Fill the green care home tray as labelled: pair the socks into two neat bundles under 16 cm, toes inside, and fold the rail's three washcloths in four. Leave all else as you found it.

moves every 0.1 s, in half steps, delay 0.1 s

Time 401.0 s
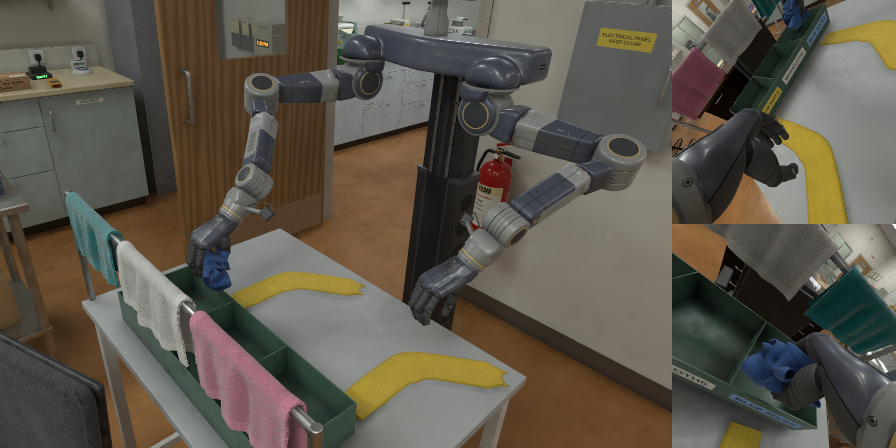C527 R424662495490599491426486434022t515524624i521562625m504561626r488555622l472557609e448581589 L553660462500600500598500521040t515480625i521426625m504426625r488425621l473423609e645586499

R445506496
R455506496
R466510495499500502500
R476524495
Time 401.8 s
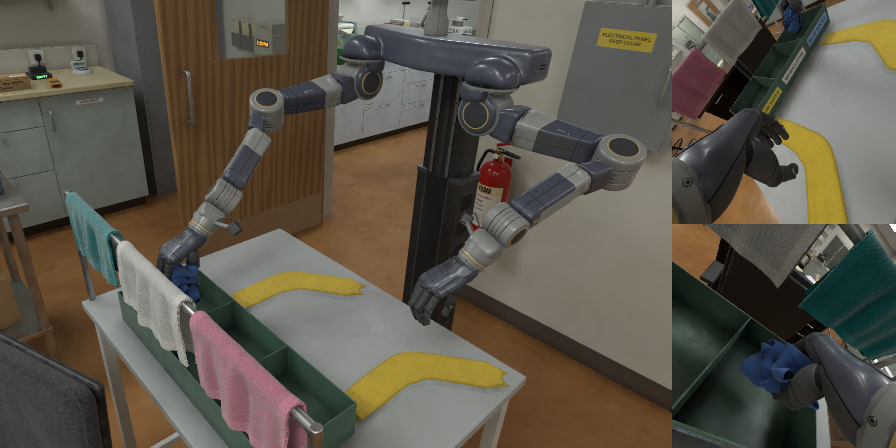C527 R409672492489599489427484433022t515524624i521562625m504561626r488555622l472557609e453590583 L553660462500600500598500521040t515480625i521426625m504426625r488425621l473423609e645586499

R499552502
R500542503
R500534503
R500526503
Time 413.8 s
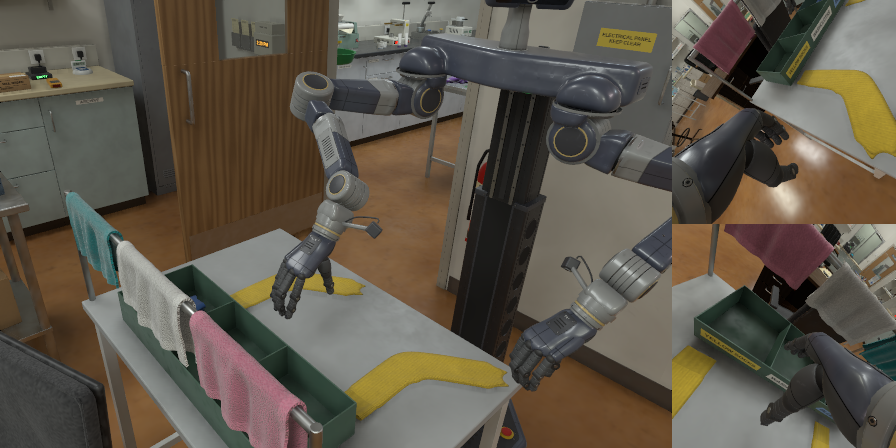C527 R488652459500600500429500430096t515488623i521606624m504607625r488607622l472605602e483570547 L592660421500600500597500522040t515480625i521426625m504426625r488425621l473423609e684586460

Rt500513501i500492501m500491500r500491500l500494503 L498498506t500494500i500505500m500505500r500504500l500505500
R499498504t500516501i500488501m500487500r500488500l500491505 L497500508
R498498509t500514500i500487500m500488500r500489500 L495500514t500494500i500505500m500505500r500504500l500505500
R495500514t499512500i500489500m500488500r500488500l500494503 L490498523500502500500t500496500i500505500m500505500r500504500l500505500
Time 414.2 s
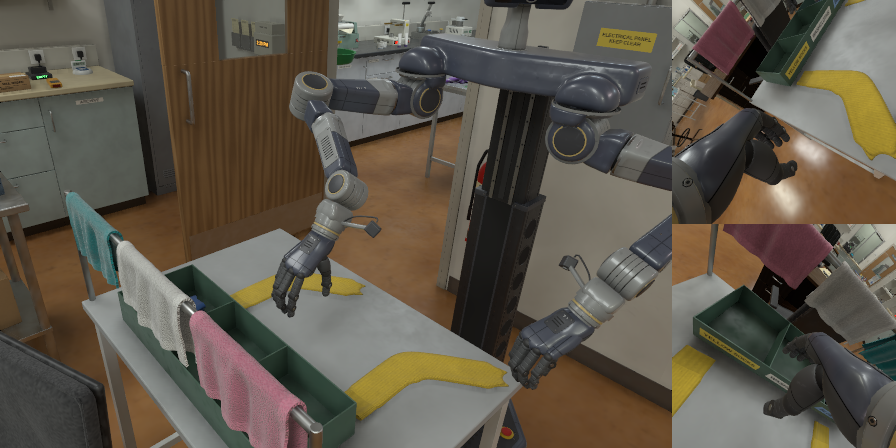C527 R487652459500600500429500430080t516501624i521595625m504596625r488597622l472598606e483570548 L591660422500600500597500522030t515475625i521430625m504430625r488429621l473427609e684586459

R492500521t499513500i500488500m500488500r500488500l501490503 L486498532500504500500t500498499i500501500m500501500r500505500
R489500524t500514500i500487500m500488500r499488500l501489502 L481498538500504500500t501491498i500505499m500502500
R486500529t500512500i500488500m500488500r499488500l500488501 L475498546499504502500t500497500i500502500
R483502532t500509500i500488500m500488500r500488500l500488500 L472500554499506502500t501492498i500505499m500503499e491498488
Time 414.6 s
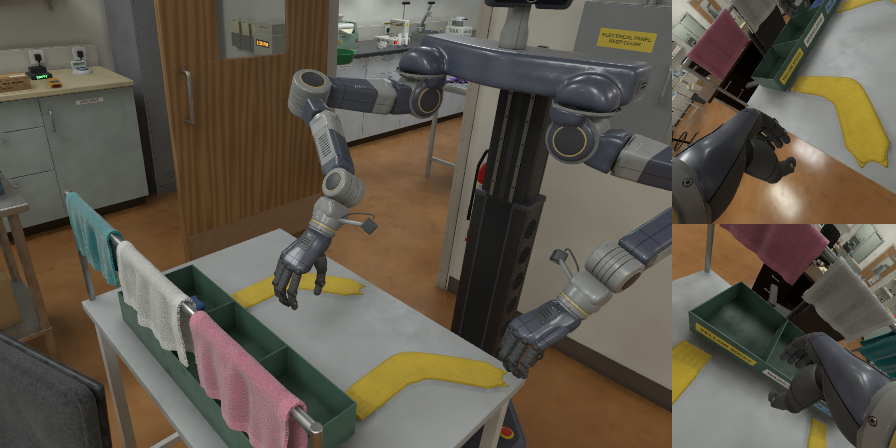C527 R485652463500600499429500430049t515517624i521579625m504582625r487582622l473585609e482569551 L588660429500600500598500520020t516469623i521435625m504433625r488434621l473432609e683586459

R484502535t500508500i500488500m500488500r500488500l500488500 L469500562500506500500t499504501i500499500m500500501
R482502537t500498500i500499500m500498500r500493500l500492500 L466500565500506500500m500500501
R481504538t501505499i500497499m500499500r500494500l500493500 L462502567500506503500i500498501
R480504540t500501500i500497500m500497500l500497500 L462502567500506503500
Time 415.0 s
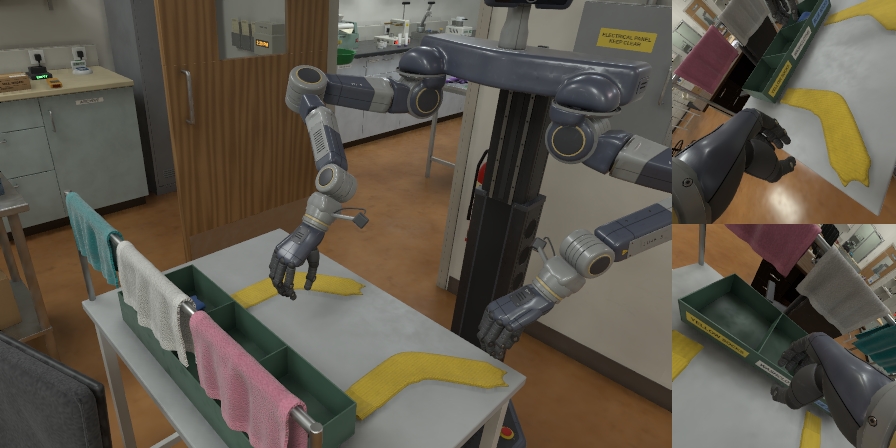C527 R482653470500600499429500430033t515522624i521570625m504571625r487569622l473572609e480568557 L581660441499600500599501515021t515471624i521435625m504434626r488434621l473432609e681587457

R480506540t500503500m500495500r500497500l500497500 L464502568500506500500
R478506539t500503500m500495500 L463502570500508500500
R480506537t500505499i500498499m500499499 L461504568499508502500
R480506537t501513497i500493498m500497499 L460504567499506502500
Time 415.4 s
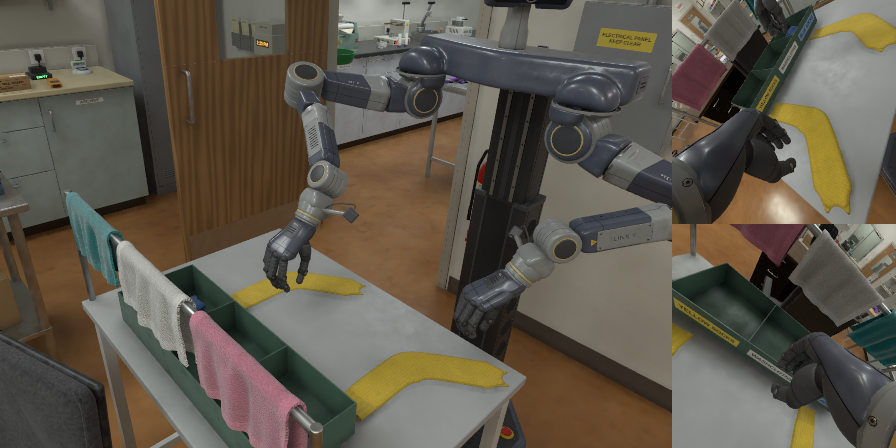C527 R477655479500600499429500430024t515527624i521566625m504566625r487566622l472568609e478567565 L572661456498600500599502510022t515472624i521435626m504434626r488434621l473432609e677596455

R480508537t500501500i500499500m500499500 L460504567500506500500
R478510536t500505499i500497500m500498500 L461506566502508501500
R479510534t499494502i500503501m500501501 L461506566500508503500
R480508533i500503501m500500501 L461506566499506502500
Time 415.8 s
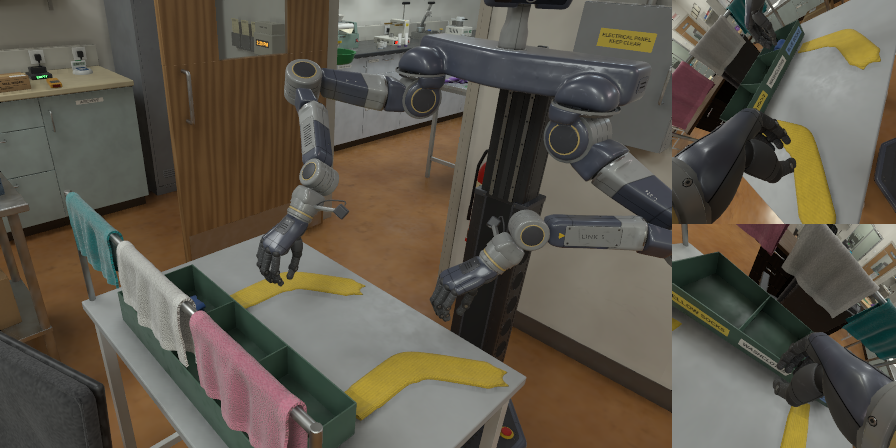C527 R472657486500600499429500430015t515533623i521562625m504565625r487566622l472568609e477567572 L563662470498600500600502505022t515472624i521435626m504434626r488434621l473432609e668609454

R480508533 L461506566500506500500
R479510534 L461508566500508500500
R479510532 L459508564499508502500
R477510530 L459508564499506502500
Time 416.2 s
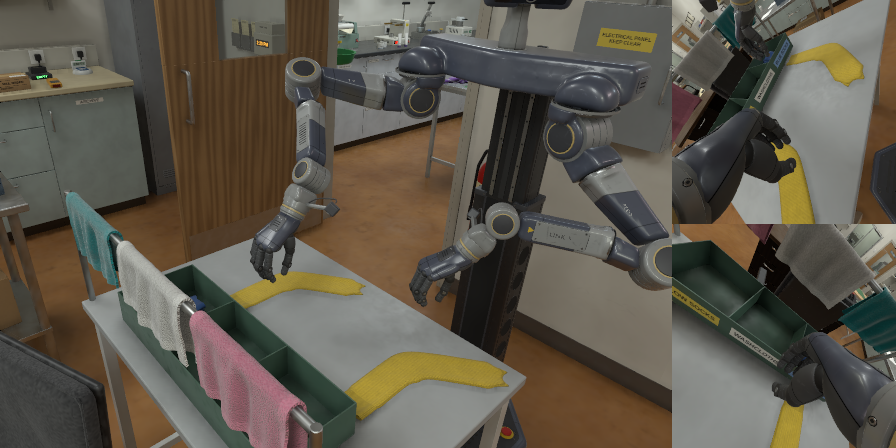C527 R467659493500600499429500430022t515528624i521565626m504565626r487566622l472568609e476567579 L554664484497600500600503500022t515472624i521435626m504434626r488434621l473432609e656621455

R477510530 L458508566500506503500
R479510532 L457510568500508503500
R477510530501500498500 L453514570500508503500
R477512530501502498500 L452518571500508503500
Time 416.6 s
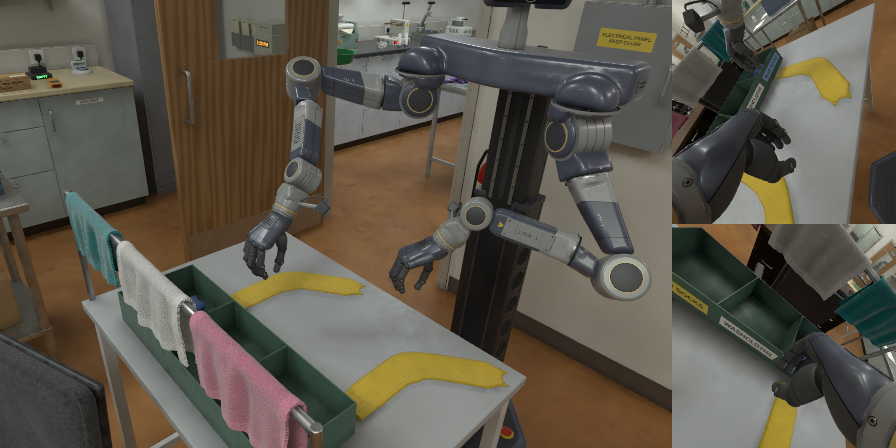C527 R462661499500600499429500430022t515528624i521565626m504565626r487566622l472568609e477567584 L544666498496600500600504495022t515472624i521435626m504434626r488434621l473432609e642632460

R477512530 L450520573500508503500
R477514530 L450522573500508503500
R478516529 L452526571500508503500
R478518529 L452530567500508503500
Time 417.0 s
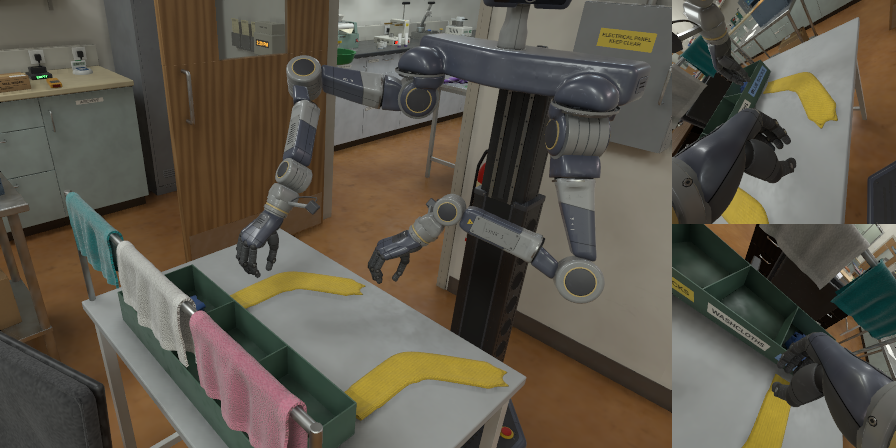C527 R456665507501600500428501430022t515528624i521565626m504565626r487566622l472568609e477568589 L531672516495600501599505488022t515472624i521435626m504434626r488434621l473432609e626643475

R480518527 L456532562500508503500e456514539
R482520524503502500500 L461534556499508504500e452502514
R483522522e501514506 L462532547499508504500
R484520518e501528516 L467532538502508504500
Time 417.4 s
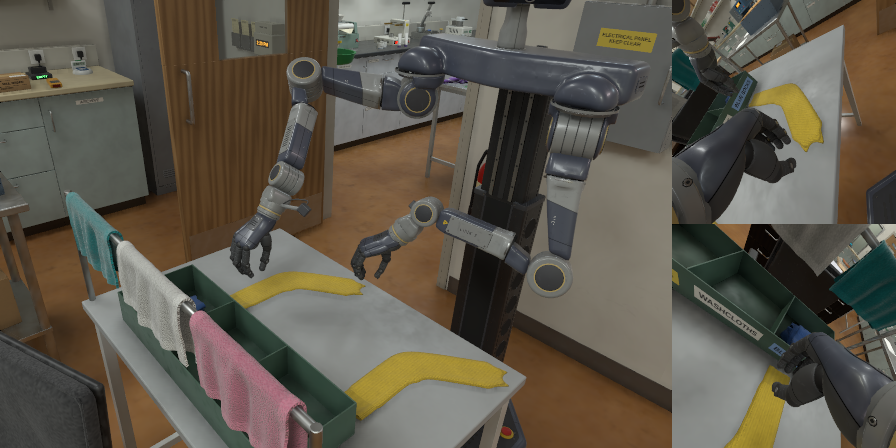C527 R452669512501600501428502431022t515528624i521565626m504565626r487566622l472568609e477569591 L523679528494600501598506482022t515472624i521435626m504434626r488434621l473432609e618645481

R485520516e502534517 L474532528502506504500
R490522513e503530512 L482534521
R496524512 L488534513
R496520509 L491530508
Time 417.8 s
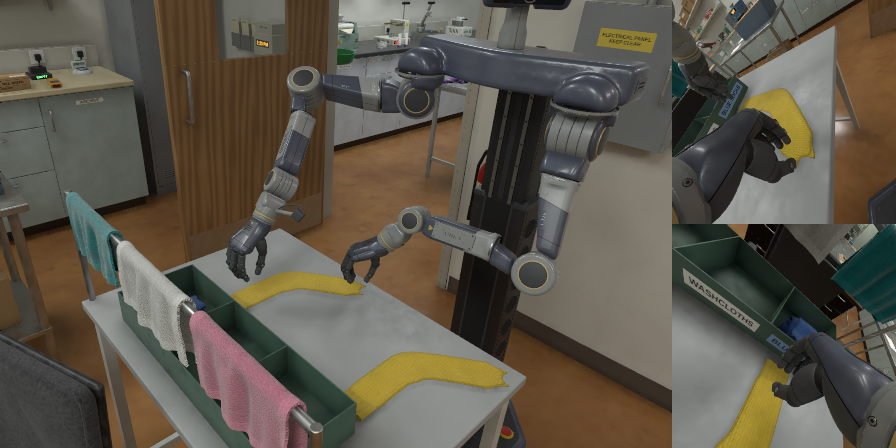C527 R448675515501600501428502431022t515528624i521565626m504565626r487566622l472568609e478575595 L518687534493600501597507479022t515472624i521435626m504434626r488434621l473432609e610644480

R498518506 L495528506
R498512503 L496520505
R500508503 L500512503
R502504501 L502506501
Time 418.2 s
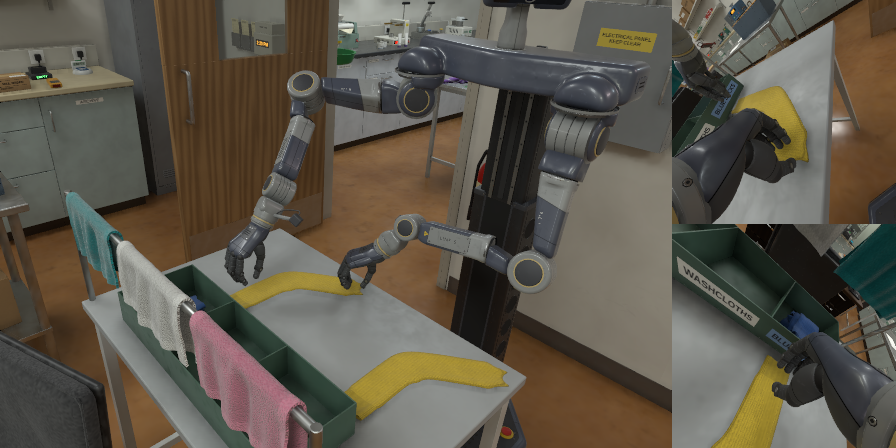C527 R447678516501600501428502431022t515528624i521565626m504565626r487566622l472568609e478578595 L516692535493600501597507479022t515472624i521435626m504434626r488434621l473432609e609644481

hold
hold
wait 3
R504496498 L502498497
R505496496
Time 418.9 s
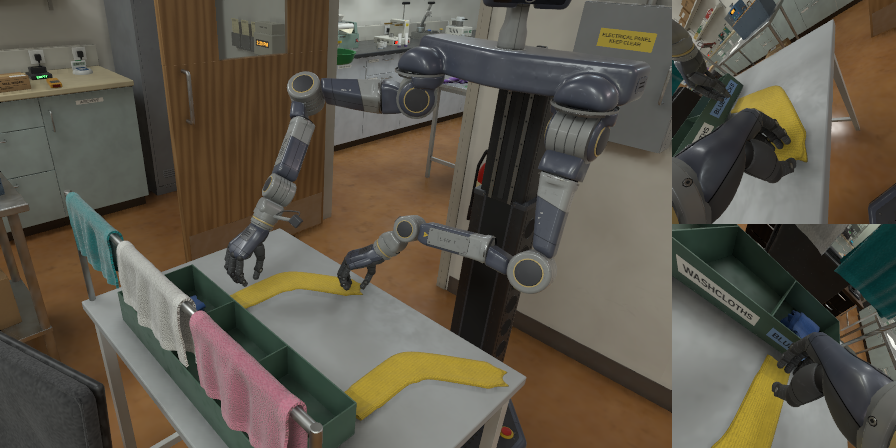C527 R447679516501600501428502431022t515528624i521565626m504565626r487566622l472568609e478579595 L516693535493600502597508479022t515472624i521435626m504434626r488434621l473432609e609644481

hold
hold
hold
L503504500
L503506500
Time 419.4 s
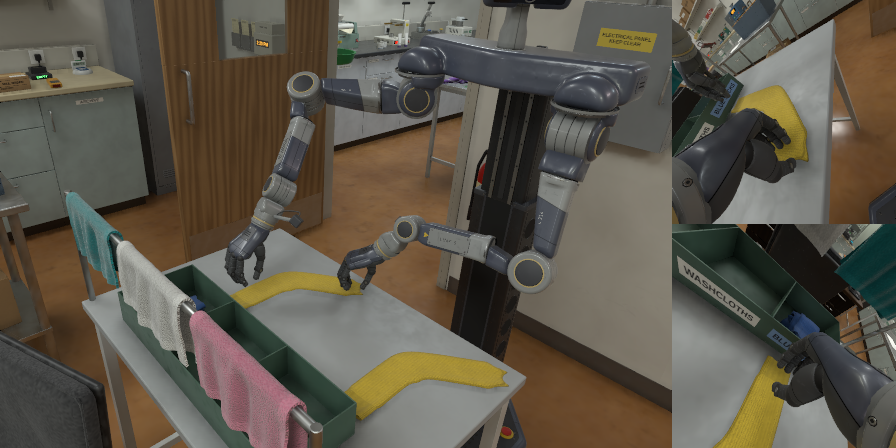C527 R447679516501600501428502431022t515528624i521565626m504565626r487566622l472568609e478579595 L516693535493600502597508479022t515472624i521435626m504434626r488434621l473432609e609644481

L503508500
L503508500
hold
hold
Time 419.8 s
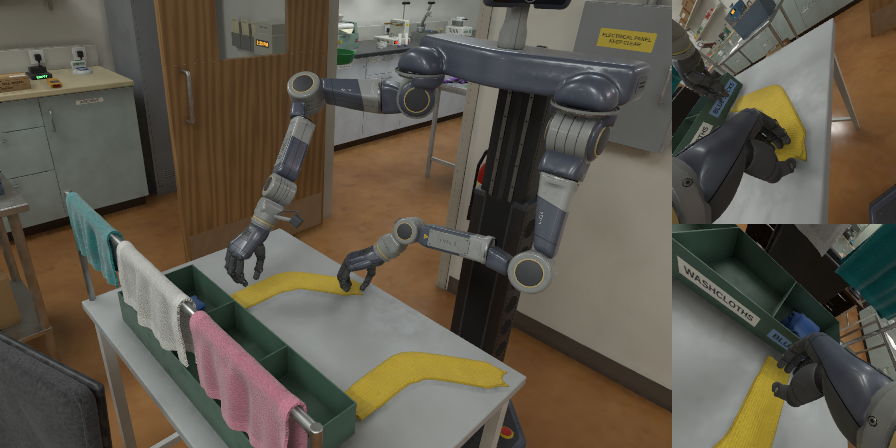C527 R447679516501600501428502431022t515528624i521565626m504565626r487566622l472568609e478579595 L516694535492600502597508479022t515472624i521435626m504434626r488434621l473432609e609644481

Lt501500500
hold
Lt501496500i500505499m500505499r500503500l500504500
L502504501i500506500m500506500r500504500l500505500
L500504500t500495500m500506500r500504500l500505500
L497504500t500495500i500504500m500505500r500504500l500505500
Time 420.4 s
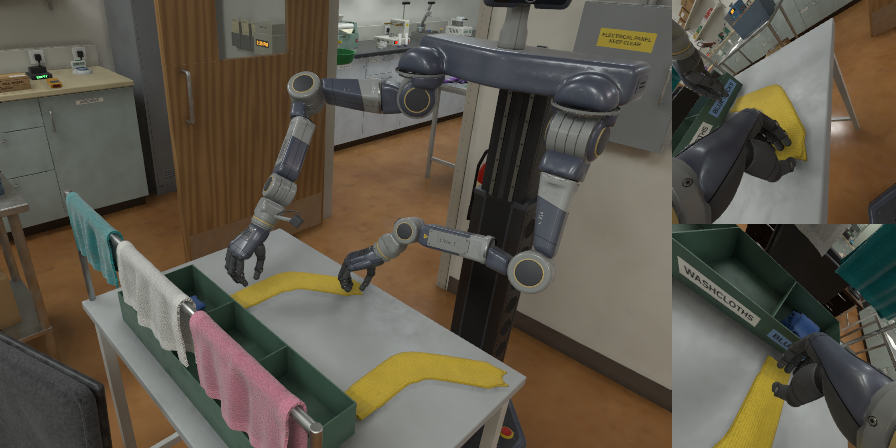C527 R447679516501600501428502431022t515528624i521565626m504565626r487566622l472568609e478579595 L516694535493600502597507479016t515470624i521439625m504439626r488437621l472436609e609644481

L497504500t500495500i500506500m500506500r500504500l500505500
L497504500t500495500m500506500r500504500l500505500
Lt500494500i500506500m500506500r500504500l500505500
L498504499t500493499i500506499m500506499r500504500l500505500
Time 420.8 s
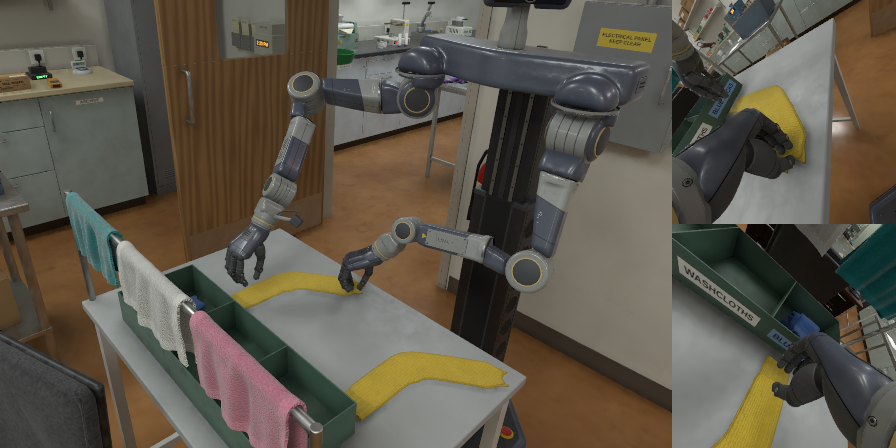C527 R447679516501600501428502431022t515528624i521565626m504565626r487566622l472568609e478579595 L515694535493600502597507479005t514466625i521446626m504447626r488443621l472443609e607643481

L497504500t501493499i500506499m500506499r500504500l500506500
L497504500t500493500i500505499m500505500r500504500l500506500
Li500504499r500504500l500505500
L500504500t501491499r500504500
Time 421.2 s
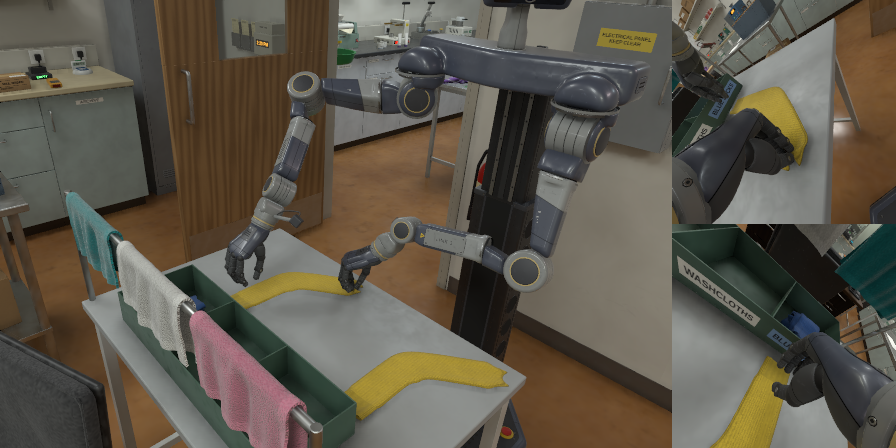C527 R447679516501600501428502431022t515528624i521565626m504565626r487566622l472568609e478579595 L514694535493600502597508479000t514463626i521450625m504452626r488447621l472449610e607643481

Li500501500r500505500
Lt502486495i499504498m501504497
Lt502479491i499509496m501506496
Lt503474489i499511495m501508496
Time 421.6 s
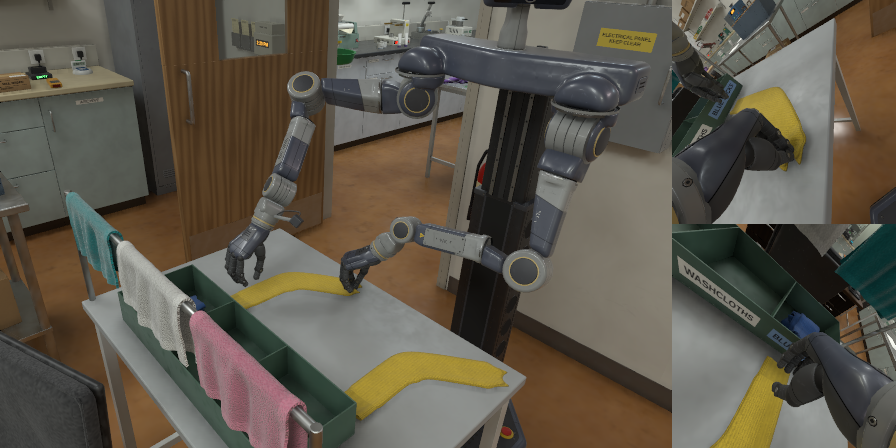C527 R447679516501600501428502431022t515528624i521565626m504565626r487566622l472568609e478579595 L514694535493600502597508479000t515461625i521453624m504452626r488453621l472451609e606643481

hold
hold
L506500499
L510494500
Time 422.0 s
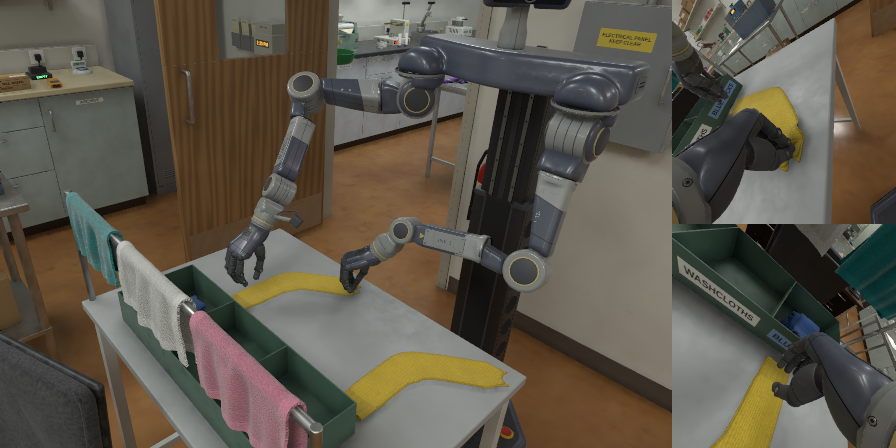C527 R447679516501600501428502431022t515528624i521565626m504565626r487566622l472568609e478579595 L514694535493600502597508479000t515456624i523451625m504454625r488453621l472451609e606643481

L513490502
L516490505
L520494507
L522498507t502480491
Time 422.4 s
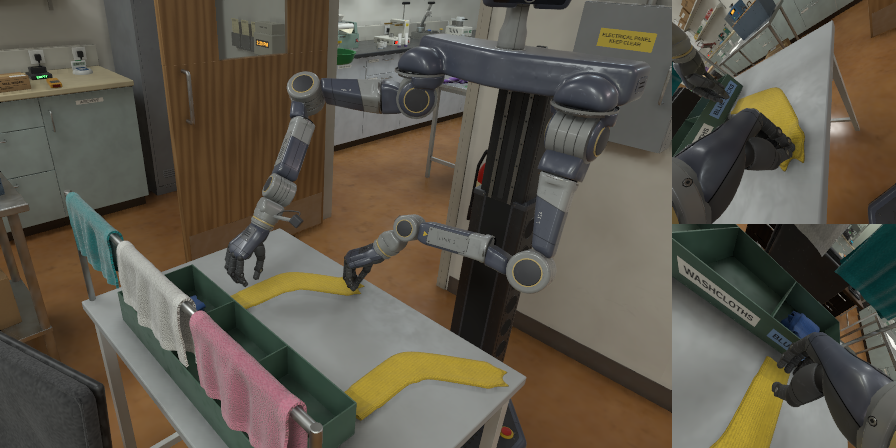C527 R447679516501600501428502431022t515528624i521565626m504565626r487566622l472568609e478579595 L517693536493600502597508479000t515455624i524450626m504455625r488453621l472451609e608644482

L525498506
L525498506
L521498506
L516498505t500502501i497501500m500496501r500498500l501499500e510502503
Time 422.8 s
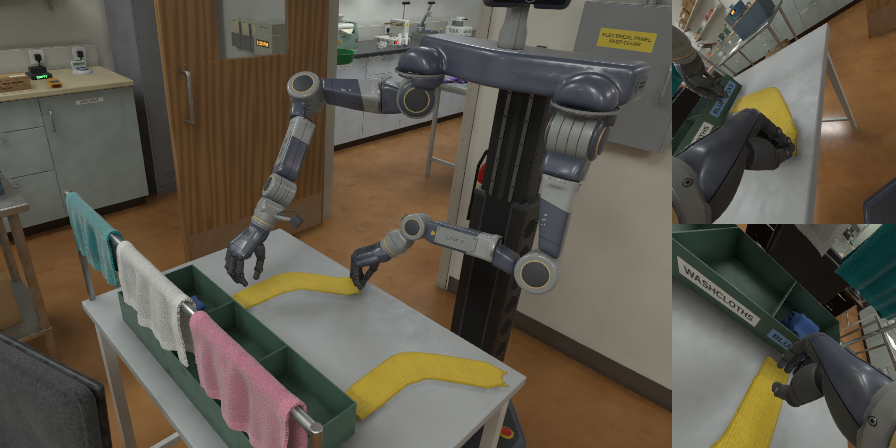C527 R447679516501600501428502431022t515528624i521565626m504565626r487566622l472568609e478579595 L522692538493600502598508479000t515455624i524450626m504455625r488453621l472451609e615646485

L510498503i497500500m500495501r500496500l501496500
Lt500501500r500497500
Ll500497500
Lt500498499
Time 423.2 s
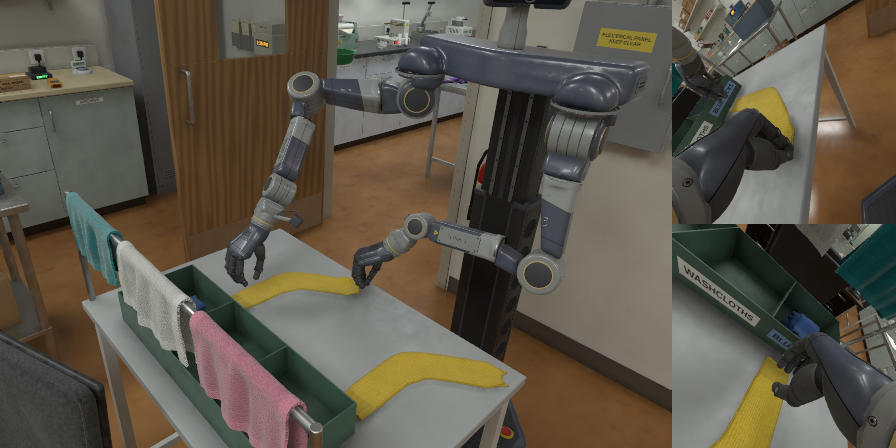C527 R447679516501600501428502431022t515528624i521565626m504565626r487566622l472568609e478579595 L523692538493600502597508479000t514459625i521449626m504451625r488449621l473448609e616646485

Lt501496499m500499500
Li500502499
hold
Lm500501499
Lt501496498
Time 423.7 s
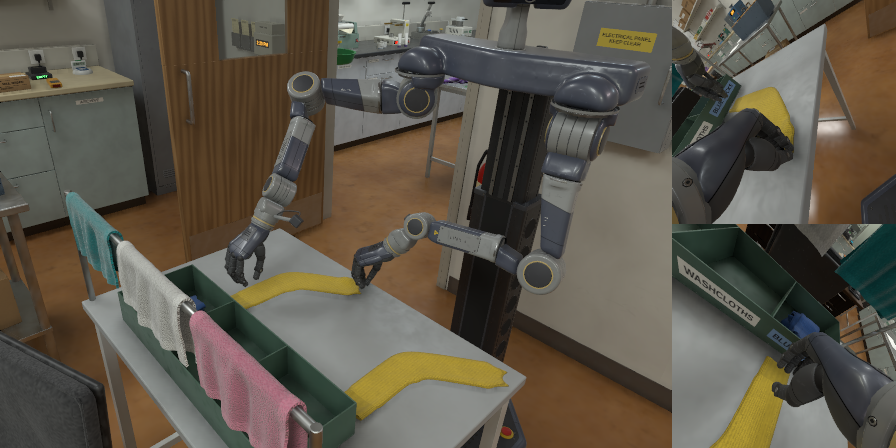C527 R447679516501600501428502431022t515528624i521565626m504565626r487566622l472568609e478579595 L523692538493600502597508479000t514458625i521448626m504450625r488449621l473447609e616646485

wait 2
Lt501495498
Lt501496499r500499500
L500498500t500503500i500495501m500494501r499493501l499494501
L498496499t500515501i501486501m500487501r500488500l497486501
L497492498t500521500i501479500m500475502r500479500l499480500
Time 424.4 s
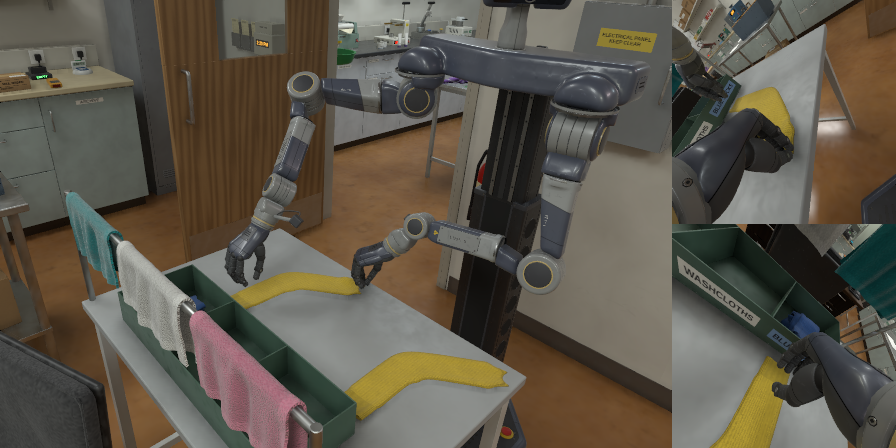C527 R447679516501600501428502431022t515528624i521565626m504565626r487566622l472568609e478579595 L522692538493600502597508479000t514458624i521448626m504449625r487447622l472446610e615646485

L495488496t500518500i500482500m500483500l501488499
L492488497t501509500i499491499m500490499l501492499
L491490496l501496499
L489494494498500499500
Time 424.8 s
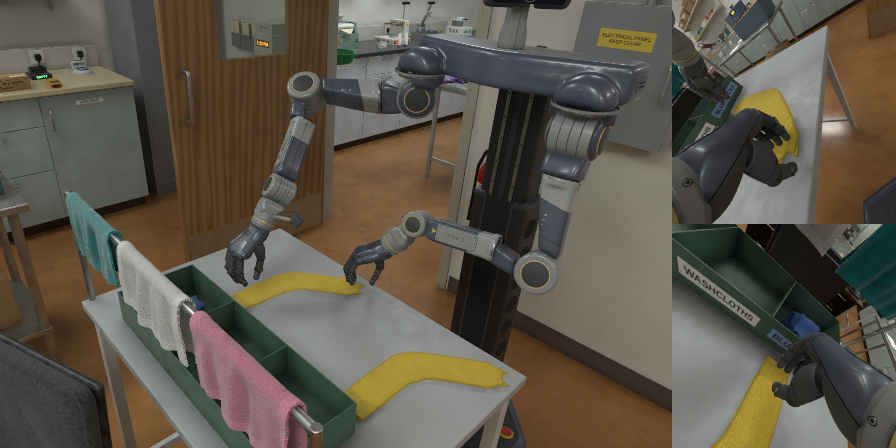C527 R447679516501600501428502431022t515528624i521565626m504565626r487566622l472568609e478579595 L520690537493600502597508479037t515479625i521427626m504427625r487427622l472427609e612645483

L488496496l501498500
L486498495
L486500495
L485502496
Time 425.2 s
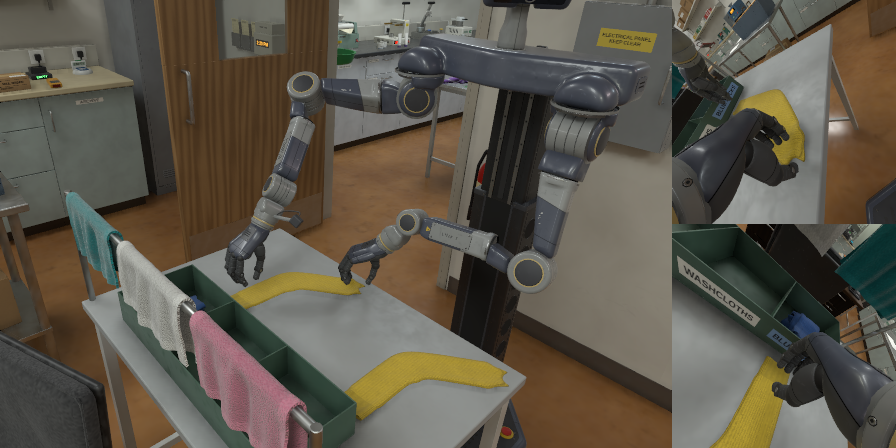C527 R447679516501600501428502431022t515528624i521565626m504565626r487566622l472568609e478579595 L517690536493600501598507479038t515479625i521427625m504426625r487426622l473424609e608644481

L485504496
L490506497
L497508498
L500510500
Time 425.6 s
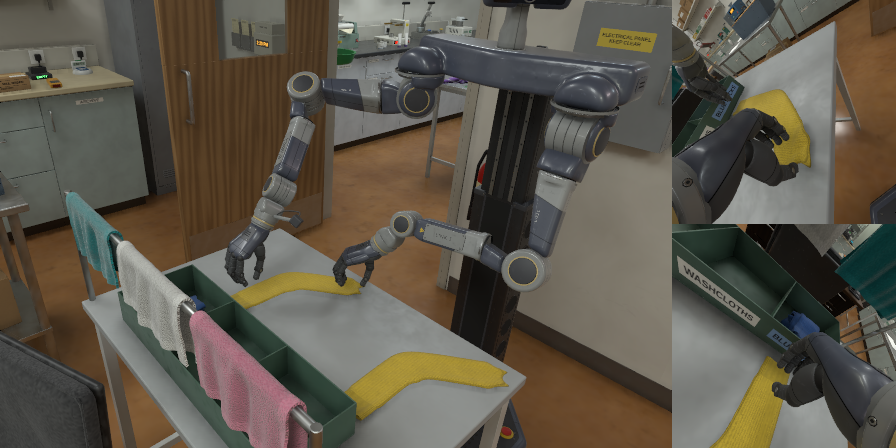C527 R447679516501600501428502431022t515528624i521565626m504565626r487566622l472568609e478579595 L514691535493600501598507479038t515479625i521427625m504426625r487426622l473424609e605643481

L503510500
L503506500
L503504500
hold
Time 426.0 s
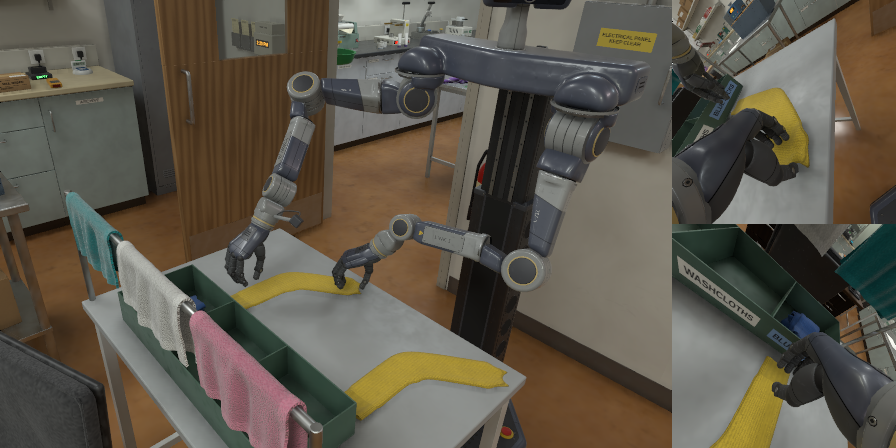C527 R447679516501600501428502431022t515528624i521565626m504565626r487566622l472568609e478579595 L514693535493600501598507479038t515479625i521427625m504426625r487426622l473424609e605643481

hold
L503500500
L503502500
L503506500
L502506501
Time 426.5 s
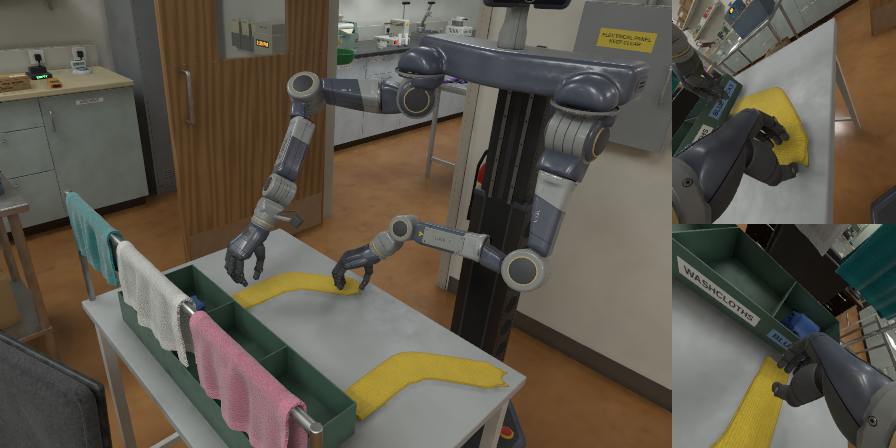C527 R447679516501600501428502431022t515528624i521565626m504565626r487566622l472568609e478579595 L514693535493600501598507479038t515479625i521427625m504426625r487426622l473424609e605643481

L502506501
L503506500
Lt500500499
hold
hold
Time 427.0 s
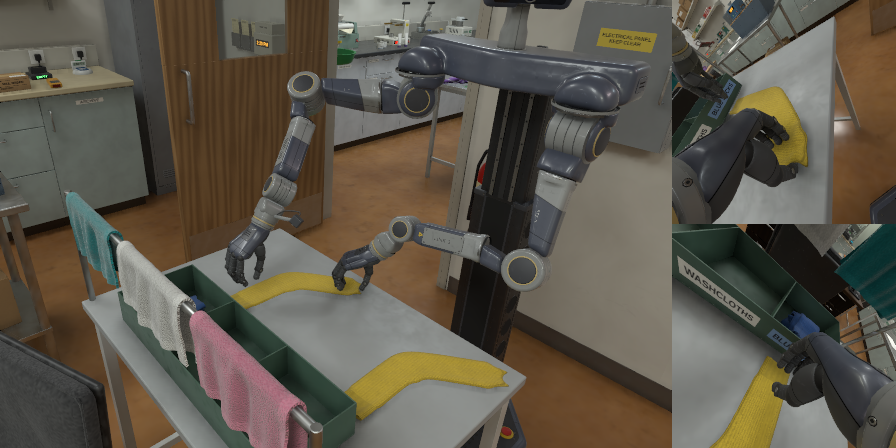C527 R447679516501600501428502431022t515528624i521565626m504565626r487566622l472568609e478579595 L514694535494600501598507479038t515480624i521427625m504426625r487426622l473424609e605643481

L502504501t500497500i500505500m500504500r500504500l500504500
L499504502t500496501m500505500r500505500
L497504500i500506500m500505500r500505500l500504500
L497506500t501495500i500506500m500505500r500505500l500505500
L496506499t501493500i500506500m500505500r500505500l500505500
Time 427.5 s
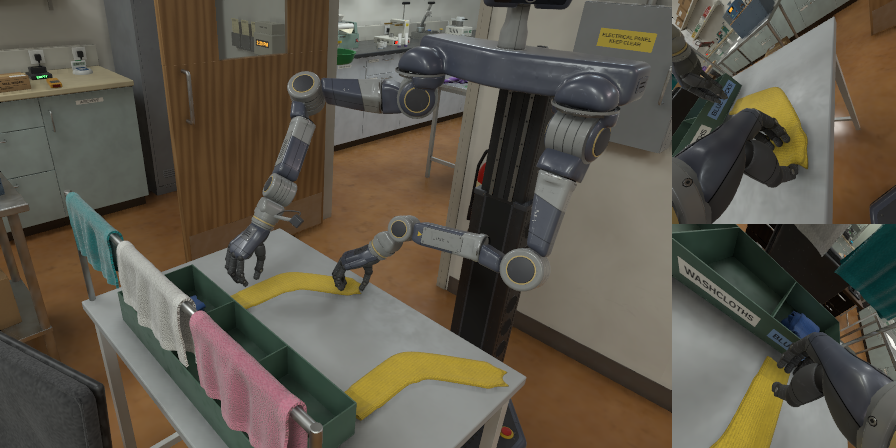C527 R447679516501600501428502431022t515528624i521565626m504565626r487566622l472568609e478579595 L513694536494600501598506479035t514481625i521432626m504431625r487431622l473428609e604643481

L494506501t501493500i500506500m500505500r500505500l500505500
L494506501t501493500i500506500m500505500r500505500l500505500
L497506500502500501500t501491499i500506500m500505500r500505500l500505500
L497506500t501490499i500506500m500505500r500505500l500505500
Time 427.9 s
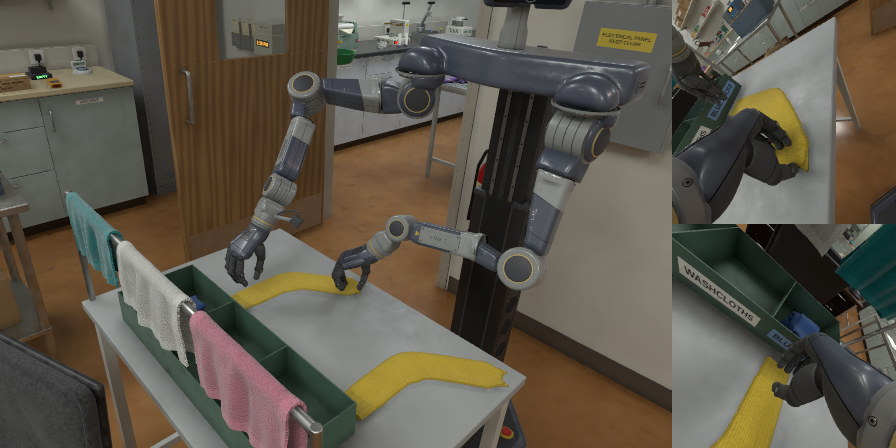C527 R447679516501600501428502431022t515528624i521565626m504565626r487566622l472568609e478579595 L512694536494600501598506479026t514479625i521440626m504437625r487437622l472434609e603642481

L496506499i500506500m500505500r500505500l500505500
L496504499t500493500i500507500m500505500r500505500l500505500
L497504500t500493500i500507499m500505500r500505500l500506500
L496504502t500493500i500507499m500505500r500505500l500506500
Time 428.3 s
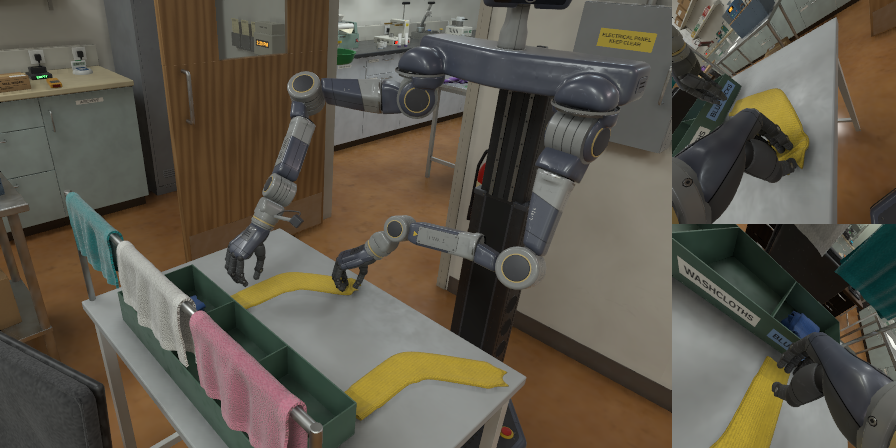C527 R447679516501600501428502431022t515528624i521565626m504565626r487566622l472568609e478579595 L511694536494600502598506479011t515471625i521447626m504443625r487444622l472441609e602642481

Lt500492500m500505500r500506500l500506500
Lt500491499m500505500r500506500l500506500
Lt500490499i500501500m500505500
L501506498t501489499
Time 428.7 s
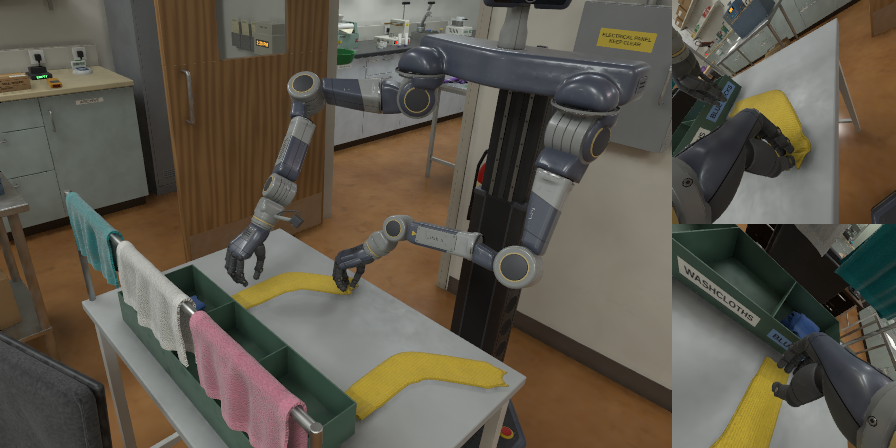C527 R447679516501600501428502431022t515528624i521565626m504565626r487566622l472568609e478579595 L510694536494600502598507479001t514466626i521451625m504450626r487452622l472449610e601641481

hold
L501506498t501488497i499503499m500503498
Lt502480493i499508497m500506497
Lt503472489i498513495m501508496
Lt503471488i498513494
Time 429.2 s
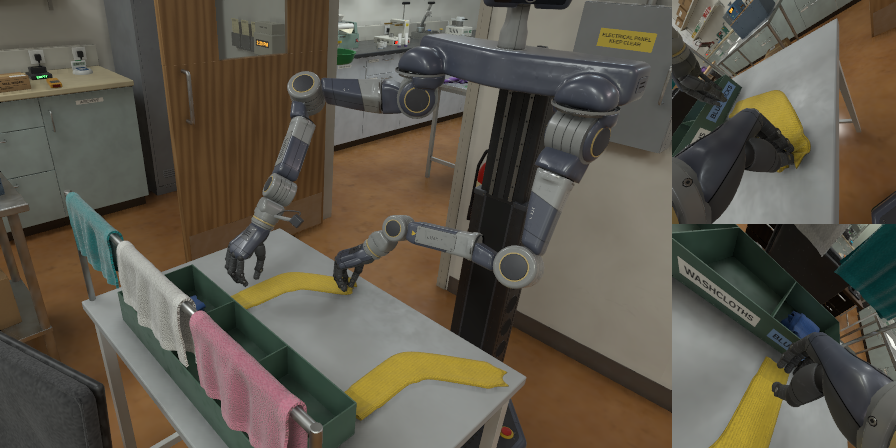C527 R447679516501600501428502431022t515528624i521565626m504565626r487566622l472568609e478579595 L510694536493600502597507479000t514464626i521451625m504451626r487453622l472451609e600641481

L504504498
L506500499t504472489
L509494502m500509496
L515492504
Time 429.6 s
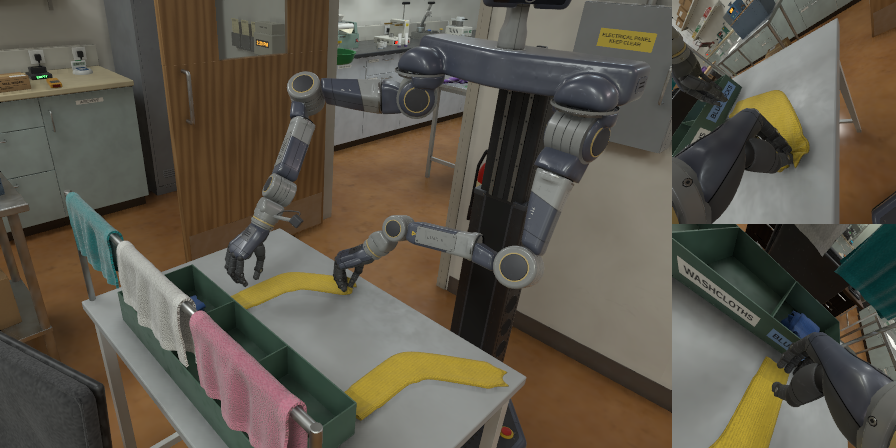C527 R447679516501600501428502431022t515528624i521565626m504565626r487566622l472568609e478579595 L510694536493600502598507479000t513463626i517450625m505451626r487453622l472451609e601641481

L521492506
L521494508
L523498510e512504501
L524498508
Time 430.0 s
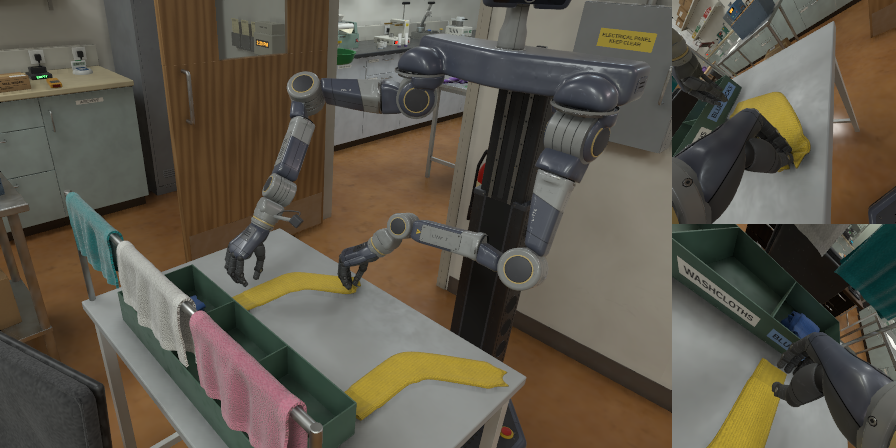C527 R447679516501600501428502431022t515528624i521565626m504565626r487566622l472568609e478579595 L513692538493600502598507479000t513463626i517450625m504451627r487453622l472451609e604643482

L526498509
L522498507
L516500505
hold
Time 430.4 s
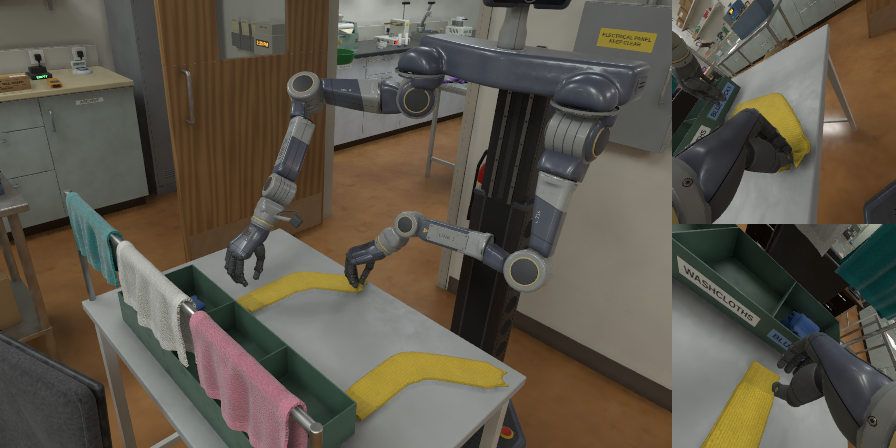C527 R447679516501600501428502431022t515528624i521565626m504565626r487566622l472568609e478579595 L518692540493600502598507479000t513463626i517450625m504451627r487453622l472451609e609644483

L504498501
hold
hold
R505508496t500497500i500503500m500503500r500503500l500503500 L503500500
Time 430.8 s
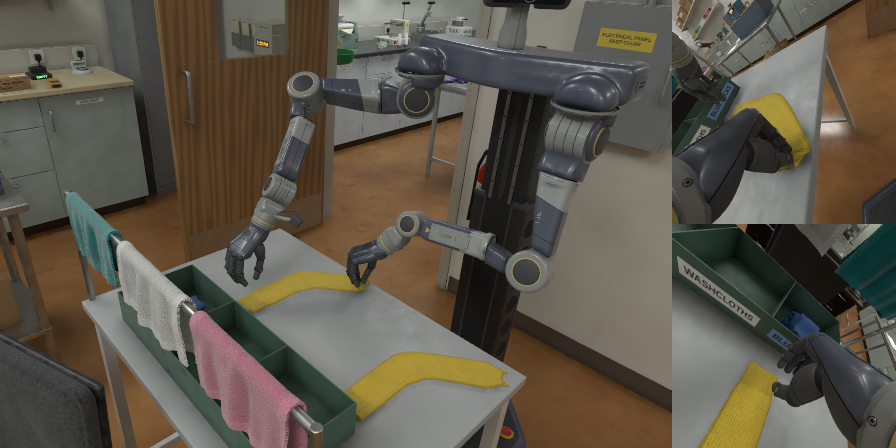C527 R447679516501600501428502431022t515528624i521565626m504565626r487566622l472568609e478579595 L519692540493600502598507479000t513463626i517450625m504451627r487453622l472451609e609644483

R507518490
R507530488499500502500
R505536486
R506540492499500502500
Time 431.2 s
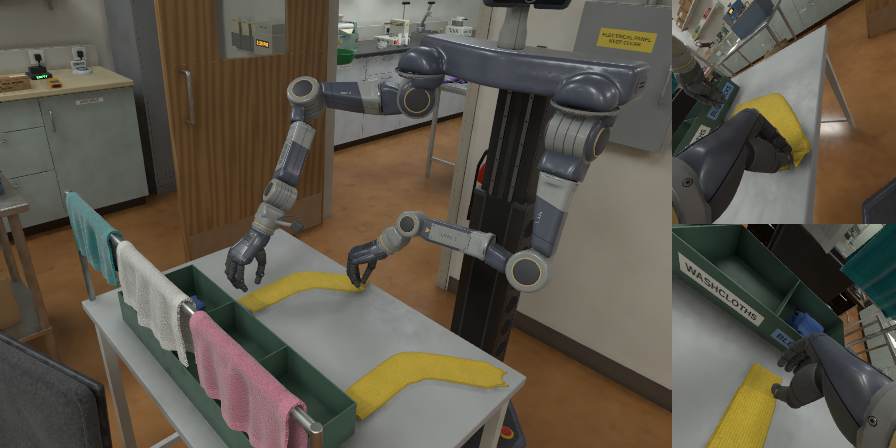C527 R448683514501600501428501431027t514526624i521568626m504568626r487569622l472571609e478583593 L519692540493600502598507479000t513463626i517450625m504451627r487453622l472451609e609644483

R506540495
R504534498
R504524498
R503512500499500502500
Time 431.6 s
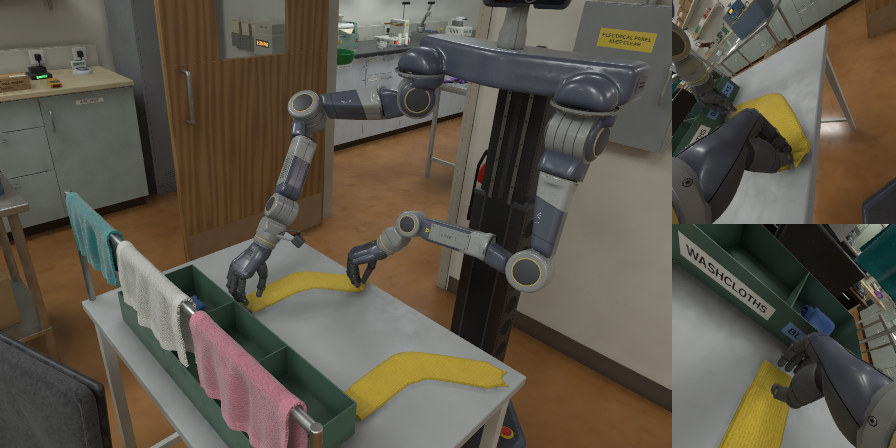C527 R448692513500600500428501431028t514525624i521568626m504568626r487569622l472571609e480593591 L519692540493600502598507479000t513463626i517450625m504451627r487453622l472451609e609644483

hold
hold
hold
R503502500
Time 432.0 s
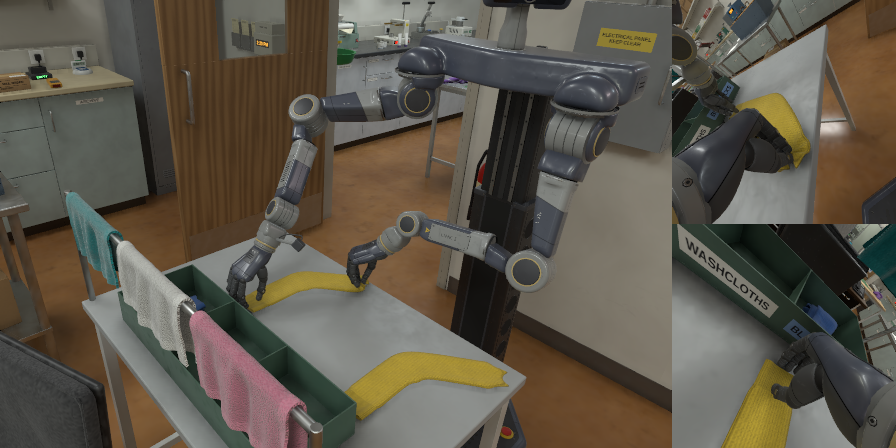C527 R448693513500600500428500431028t514525624i521568626m504568626r487569622l472571609e480594592 L519692540493600502598507479000t513463626i517450625m504451627r487453622l472451609e609644483

R503504500e504514501
R503506500e506520502
R502506501e506518505
Rt501500500
